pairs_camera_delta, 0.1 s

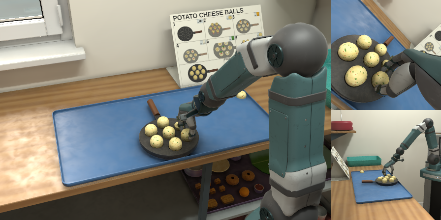R 71 70 1166, -1 82 57, -37 -53 76, 34, tips 15 21 124, 24 71 125, 6 71 125. Base. Camera 775, 1 -82 -57

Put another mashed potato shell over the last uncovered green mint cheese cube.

position x=+0 y=+0 z=+0 rotation rx=+0.0 ry=+0.1 rz=+0.0 thumb thumb_x=-1 thumb_y=-1 thumb_z=+0 index index_x=+0 index_y=+1 index_z=+0 middle middle_x=+0 middle_y=+1 middle_z=+0 | base forward=+0 left=+0 turn_left=+0.0
